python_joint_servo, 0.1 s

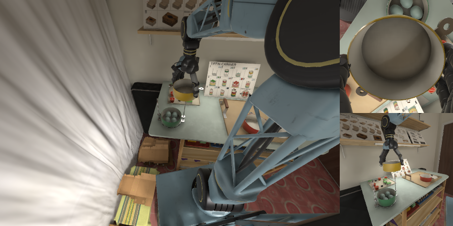R joints 13 0 13 108 -1 72 -23, 556 -3 306, 0 -1 -100, 92 39 -1, 148, tips 0 -87 176, 30 79 180, 0 84 178, -30 79 179. Torso joints 471. Base. Camera 18 190 696, 66 -12 -74, -18 -98 0
arm.servo_j([0.222, 0.005, 0.221, 1.882, -0.009, 1.259, -0.396])
arm.gripper.move(0.148)
arm.move_thumb(0.000, -0.087, 0.176)
arm.move_index(0.030, 0.079, 0.180)
arm.move_middle(0.000, 0.084, 0.178)
arm.move_ring(-0.030, 0.079, 0.179)
torso.move(0.471)
base.move(0.000, 0.000, 0.000)

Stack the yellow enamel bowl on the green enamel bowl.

arm.servo_j([0.165, 0.016, 0.269, 1.888, -0.004, 1.240, -0.361])
arm.gripper.move(0.133)
arm.move_thumb(0.000, -0.069, 0.182)
arm.move_index(0.030, 0.070, 0.182)
arm.move_middle(0.000, 0.068, 0.182)
arm.move_ring(-0.030, 0.070, 0.181)
